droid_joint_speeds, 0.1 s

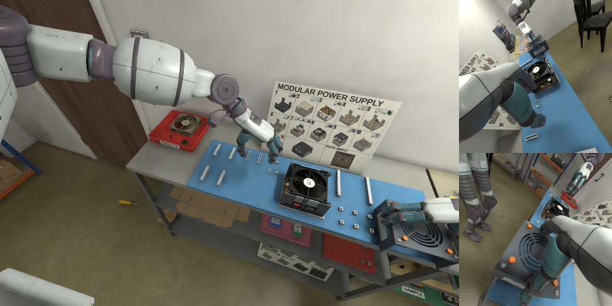R joints 35 80 -39 101 116 -66 -82, 494 -465 927, 0 0 -100, 7 100 0, 119, tips 21 -31 142, 30 146 143, 5 146 144. L joints 110 43 -115 107 117 -36 -45, 595 41 1008, 0 -4 -100, 0 100 -4, 75, tips 21 -13 153, 30 -109 154, 6 -107 155. Torso joints 541. Base. Head 14 48. Camera 140 20 1517, 64 16 -75, 25 -97 0

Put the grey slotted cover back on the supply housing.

[0.00, -0.03, -0.01, -0.02, -0.02, 0.00, -0.01, 0.00, -0.001, -0.052, -0.022, 0.000, 0.084, -0.071, 0.000, -0.039, 0.016, 0.00, -0.01, 0.00, 0.00, 0.00, 0.00, 0.00, 0.47, 0.000, 0.028, 0.000, 0.000, 0.034, 0.001, 0.007, -0.027, 0.000, -0.001, 0.000, 0.000, 0.00, 0.00, 0.00]
